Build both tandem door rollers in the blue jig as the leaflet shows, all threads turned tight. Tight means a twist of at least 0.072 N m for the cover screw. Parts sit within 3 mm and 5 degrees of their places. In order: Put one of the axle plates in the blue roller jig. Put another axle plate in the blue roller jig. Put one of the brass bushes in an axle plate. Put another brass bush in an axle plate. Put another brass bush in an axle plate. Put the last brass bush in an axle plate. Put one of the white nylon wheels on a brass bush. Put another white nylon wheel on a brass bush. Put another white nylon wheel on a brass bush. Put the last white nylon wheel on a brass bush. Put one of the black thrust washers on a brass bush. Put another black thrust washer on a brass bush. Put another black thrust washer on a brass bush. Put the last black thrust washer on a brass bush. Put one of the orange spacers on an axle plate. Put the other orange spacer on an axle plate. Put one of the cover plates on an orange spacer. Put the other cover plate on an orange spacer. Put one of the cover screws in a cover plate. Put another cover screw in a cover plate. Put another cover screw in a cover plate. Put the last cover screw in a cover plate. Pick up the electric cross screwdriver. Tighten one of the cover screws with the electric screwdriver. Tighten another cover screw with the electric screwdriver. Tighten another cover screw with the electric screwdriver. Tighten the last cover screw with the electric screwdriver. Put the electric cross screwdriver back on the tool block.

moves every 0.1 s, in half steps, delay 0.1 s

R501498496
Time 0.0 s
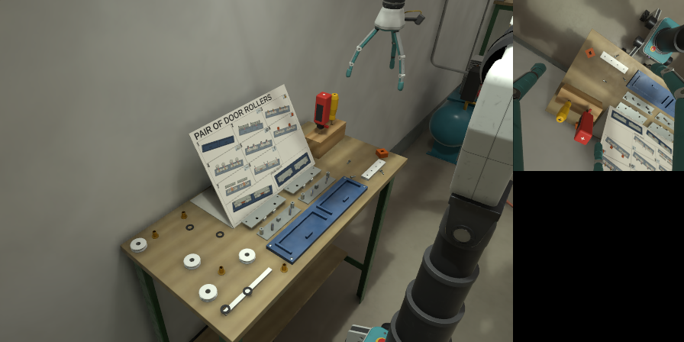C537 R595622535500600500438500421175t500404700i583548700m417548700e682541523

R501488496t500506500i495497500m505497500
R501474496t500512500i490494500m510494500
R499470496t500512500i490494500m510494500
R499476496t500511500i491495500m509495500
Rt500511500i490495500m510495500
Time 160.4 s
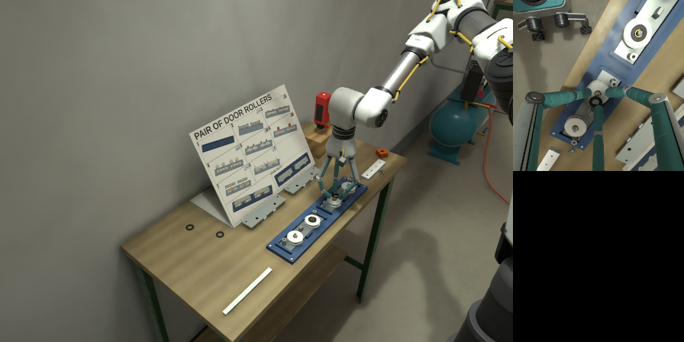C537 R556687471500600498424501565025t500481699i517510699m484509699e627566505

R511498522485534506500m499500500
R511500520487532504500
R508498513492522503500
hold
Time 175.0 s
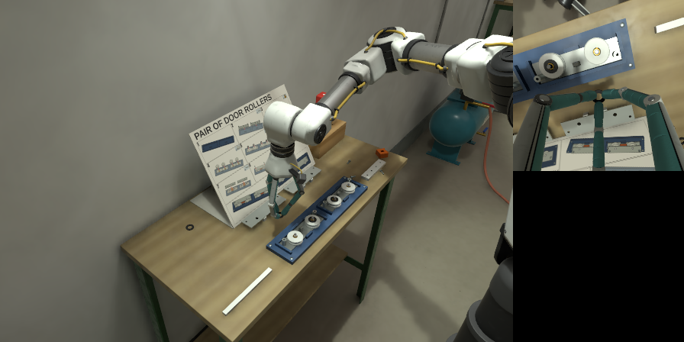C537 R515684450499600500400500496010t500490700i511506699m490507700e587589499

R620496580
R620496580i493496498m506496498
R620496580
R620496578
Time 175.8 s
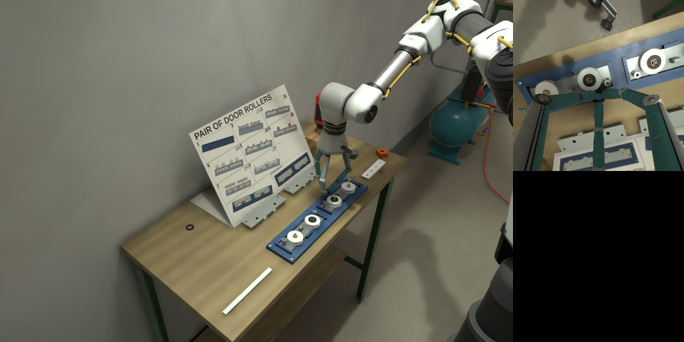C537 R552684475500600500400500496010t500490699i511506700m490507700e624568505

R607498570
R583508552
R558518535
R530518518
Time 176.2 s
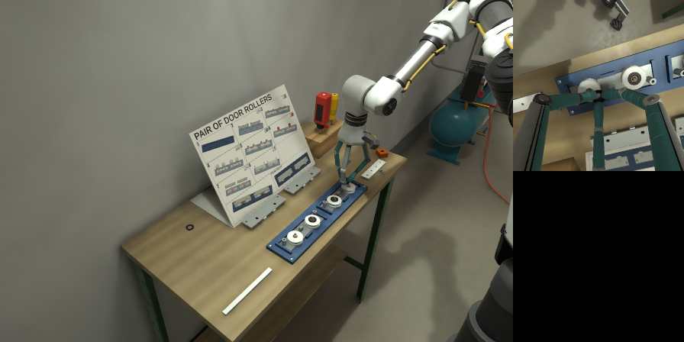C537 R567685485500600500400500496010t500490699i511506700m490507700e639558502

R515512508
hold
R502500498
hold
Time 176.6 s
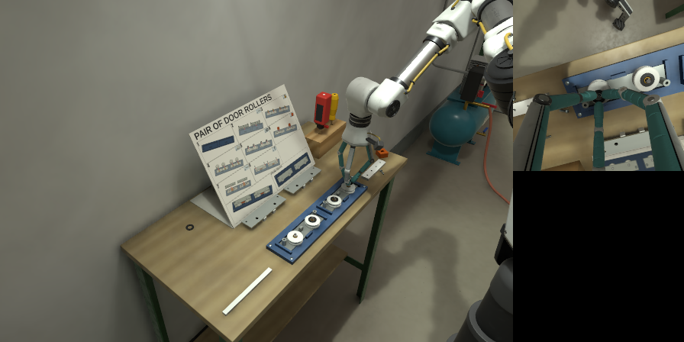C537 R570687487500600500400500496010t500490699i511506700m490507700e641557502

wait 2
R499504496
R497510495
R497514495
R498512498
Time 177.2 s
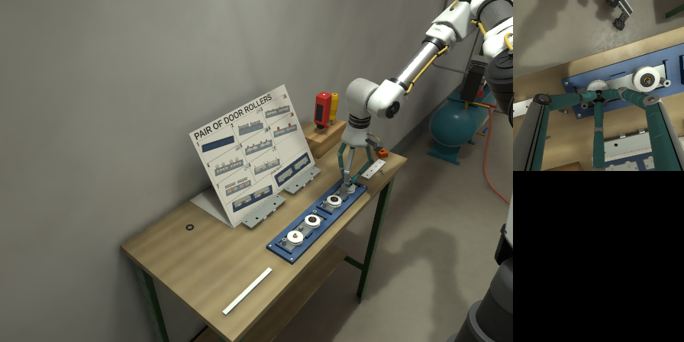C537 R570688487500600500400500496010t500490699i511506700m490507700e640557502

hold
hold
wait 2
Rt500504499i494497498m505496498
R500500498t500499500i498499499m501499499
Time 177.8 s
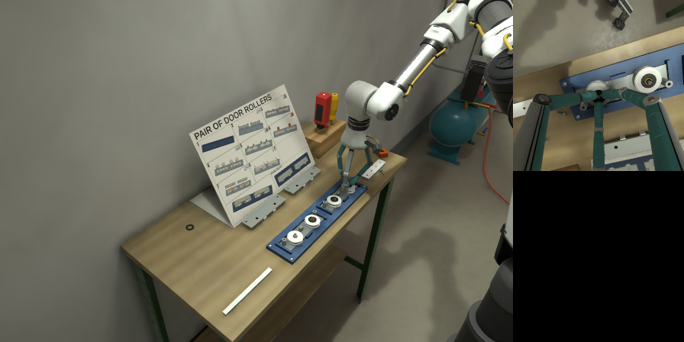C537 R570690487500600500400500496010t500490699i511506700m490507700e639558502

Rt500494500i503501499m497501499
Rt500493500i504502500m495502500
Rt500494500i505503500
hold
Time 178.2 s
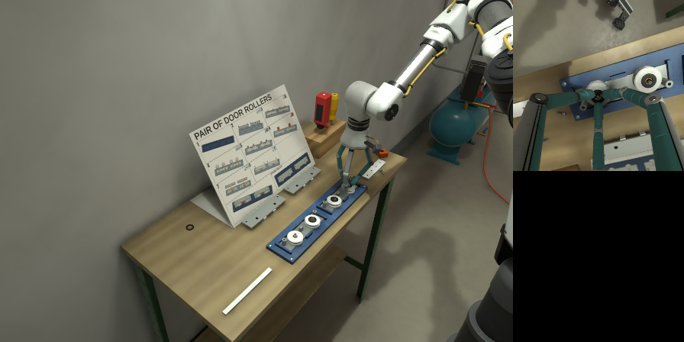C537 R569690487500600500400500496017t500485699i513507699m487507699e639558502

Ri501501500
R503500496
hold
R505500493
R506500489
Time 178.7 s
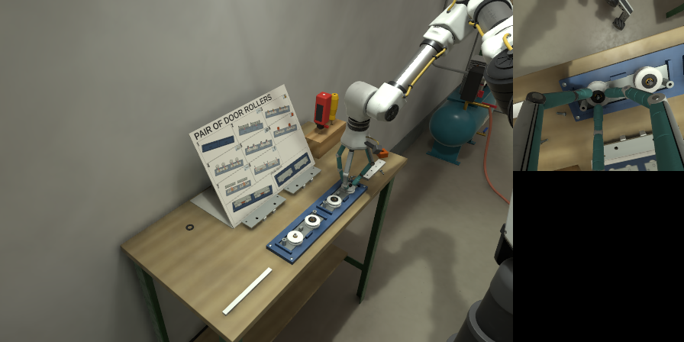C537 R570690487500600500400500496022t500482699i515509699m485508700e639558502

R508498487
R506498489
hold
R503496494
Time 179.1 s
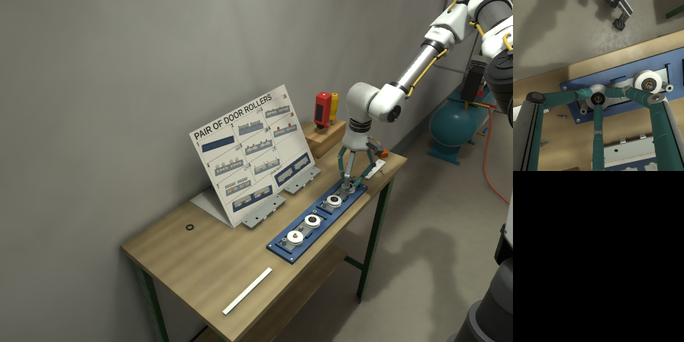C537 R570690486500600500400500496022t500482699i515509699m485508700e639558502

R500492498
R500486500
R498478502
R500476500
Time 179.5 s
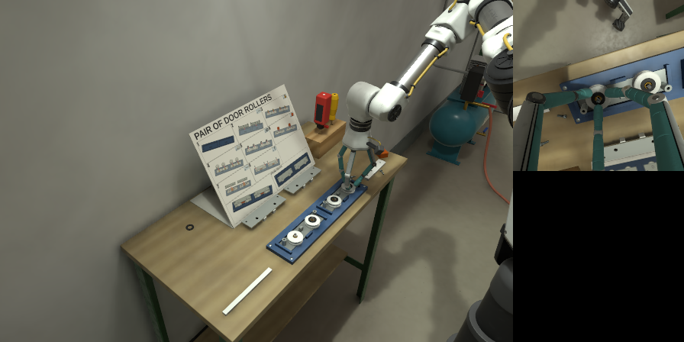C537 R570689486500600500400500496023t500482699i515509699m485508700e639558502

R500482500
hold
hold
hold
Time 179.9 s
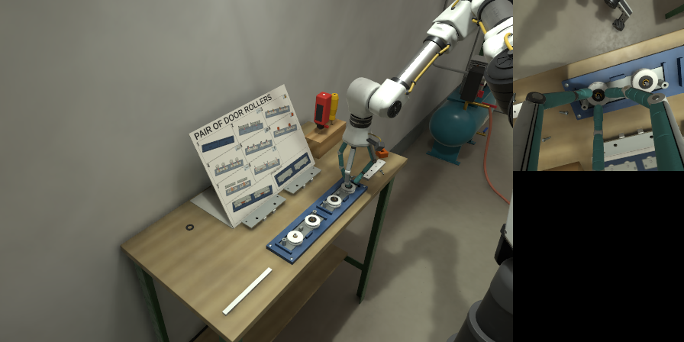C537 R570687486500600500400500496023t500482699i515509699m485508700e641557502

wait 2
R482498483t500499500i501500500m499501500
R460496470
R429496449
R406494434
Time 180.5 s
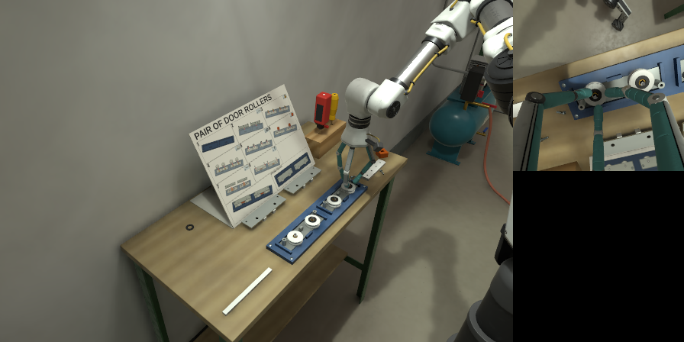C537 R568687485500600500400500496024t500481699i516509699m484509700e639558502

R388494421
R381494414
R375494411
R376492409
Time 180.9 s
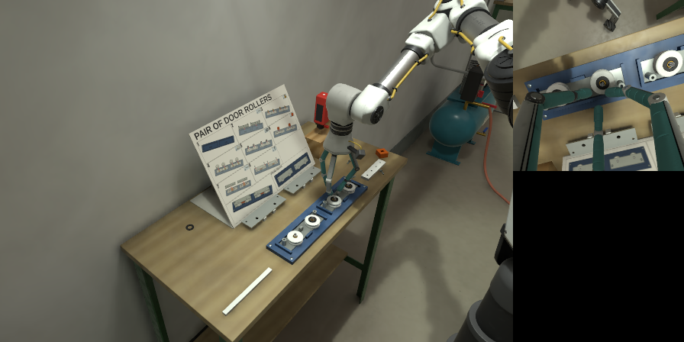C537 R553686474500600500400500496024t500481699i516509699m484509700e626568505

R376492409e374572490
R376492409e371562481
R375492411
R375492411
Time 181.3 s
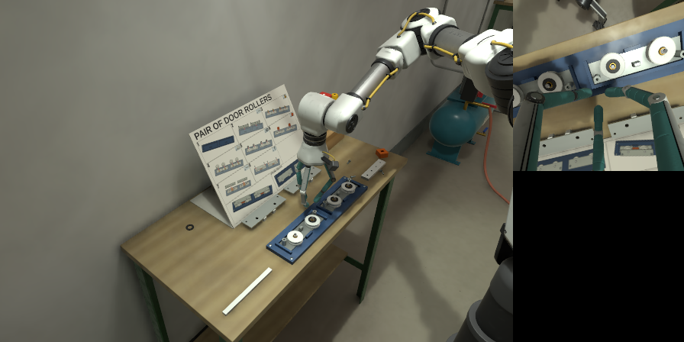C537 R533686461500600500400500497025t500481699i516509699m484509700e606580504

R375492411
R375490411
R375492411
R375492413
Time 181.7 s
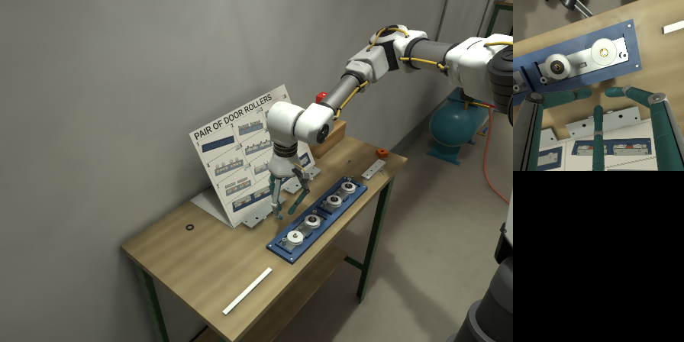C537 R513685448501600500400501496025t500481699i516509699m484509700e585589498

R372492423
R366492436e392522426
R362492464e400514425
R357494494e408506426
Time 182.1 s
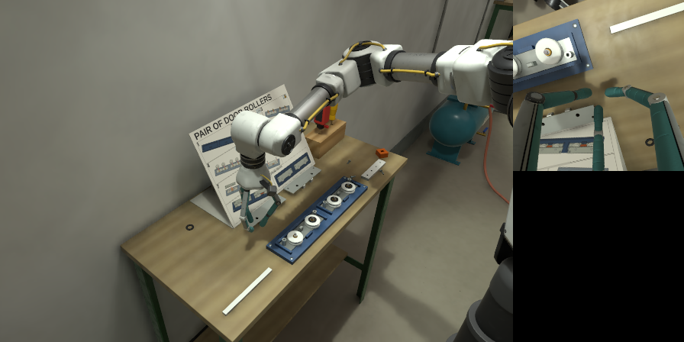C537 R493684436501600500400501496025t500481699i516509699m484509700e567594487

R361494526
R364494549
R369496566
R372498572
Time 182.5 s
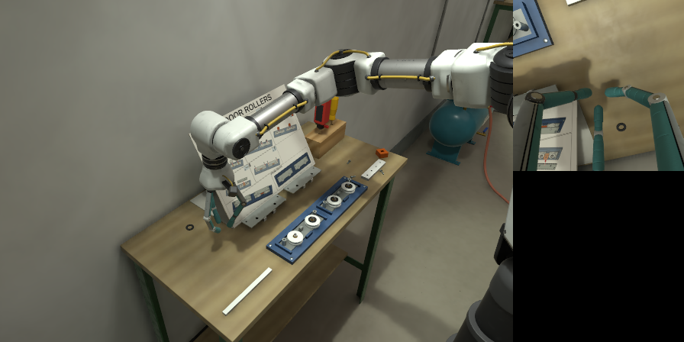C537 R471684438501600500400501496025t500481699i516509699m484509700e553595476

R387514567
R407532557
R440546538
R471550520
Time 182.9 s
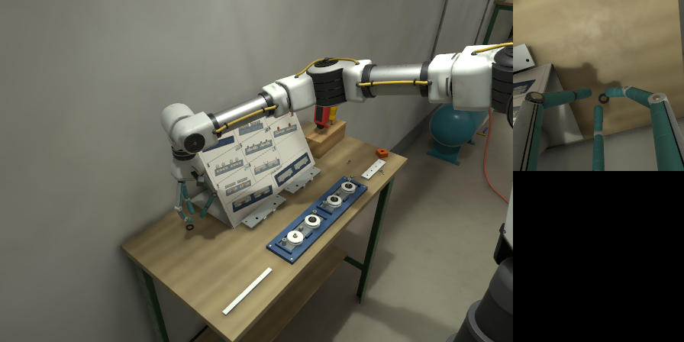C537 R452686448501600499400501496025t500481699i516509699m484509700e542596462

R491538509
hold
hold
hold
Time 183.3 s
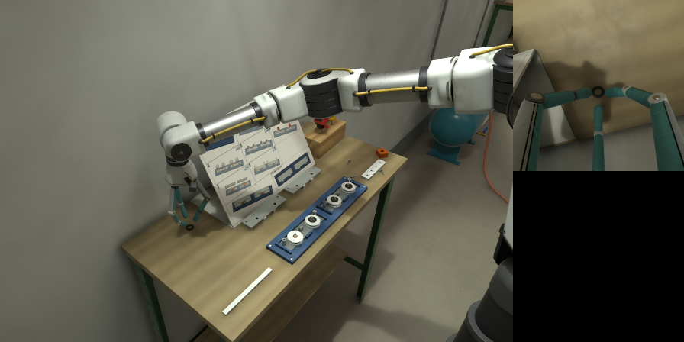C537 R448693451501600500400501496025t500481699i516509699m484509700e538599456

hold
R505498497
R505500497
R505510497
R505520497
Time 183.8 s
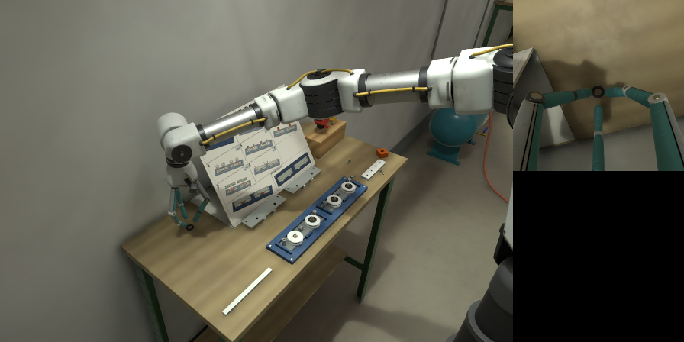C537 R448693451500600500400500496025t500481699i516509699m484509700e538599456

R505526497
R504524499
R502518498
R502512498
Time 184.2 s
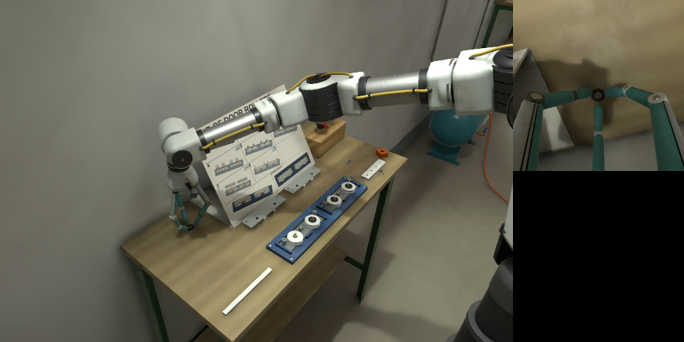C537 R448697451500600500400500496025t500481699i516509699m484509700e538601454

R503506496
hold
hold
Rt500502500i498499500m502499500
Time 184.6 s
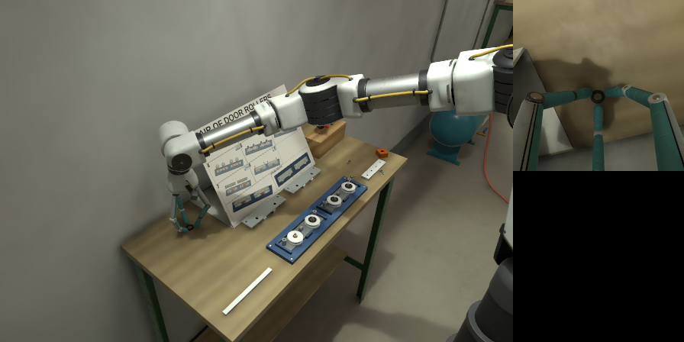C537 R448699451500600500400500496024t500481699i516509699m484509699e538602453

Rt500504500i496498500m504498500
Rt500504500
Rt500504500i496498500m504498500
Rt500504500i496498500m504498500
Rt500504500i496498500m504498500
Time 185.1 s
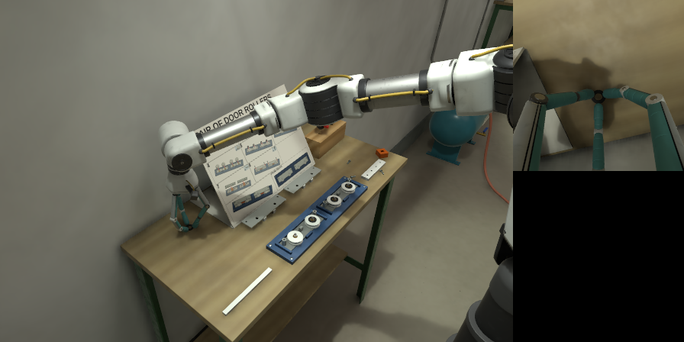C537 R448699451500600500400500496016t500486699i513507699m487507699e538602453

Rt500505500i496498500m504498500
Rt500505500i496498500m505497500
Rt500501500i499499500m501499500
Rt500504498i493496497m507496497
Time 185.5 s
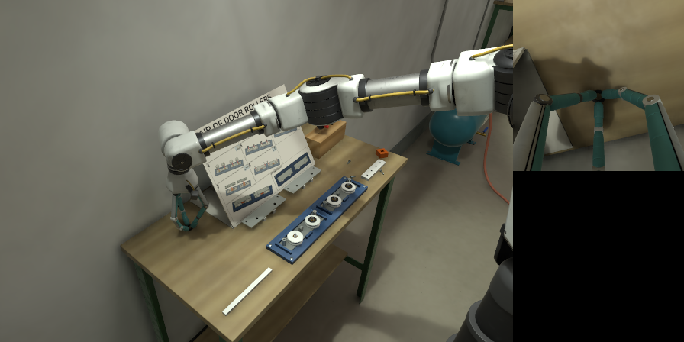C537 R448699451500600500400500496010t500489699i510506700m489506700e538602453

Rt500507497i491495496m509494496
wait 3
R509480495e503486510
R518462490t500506498i492496497m508495497
R544450474t500505498
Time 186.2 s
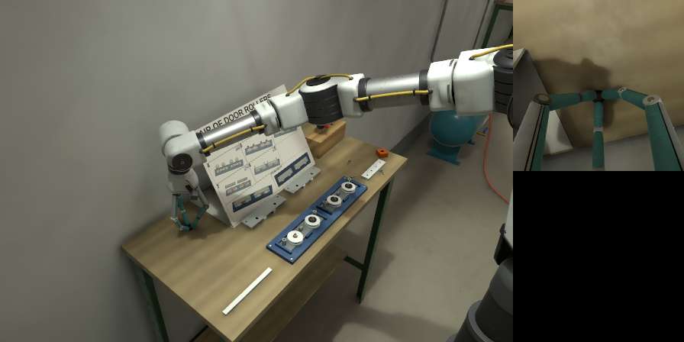C537 R448698451500600500400500496010t500490699i510506700m489506700e538602453

R578450453i493496497m508496497
R606458437
R621462429498500500500m507496497
R626464427e569488583
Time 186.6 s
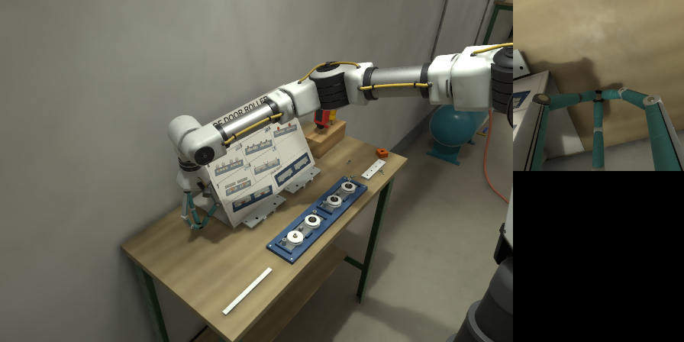C537 R459691445499600501400499496010t500490699i510506699m489506700e545598466

R630468428e564486572
R634472437e565486566
R639474445e568488562
R645480462e576488563
